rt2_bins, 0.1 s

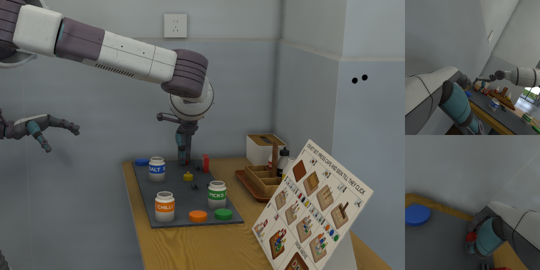R 774 -76 29, -1 0 -100, 74 68 -1, 23, tips 22 36 153, 34 79 155, 9 80 154. L 372 115 138, 35 -85 -38, -92 -25 -29, 119, tips 21 14 152, 30 -130 154, 6 -130 154. Base. Camera -662 -1641 672, 68 69 -25, 72 -69 2

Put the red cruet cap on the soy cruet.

0 129 126 138 128 128 128 237 128 128 128 128 128 128 128 128 128 128 128 128 128 128 128 0 128 128 128 128 128 128 128 128 128 128 128 128
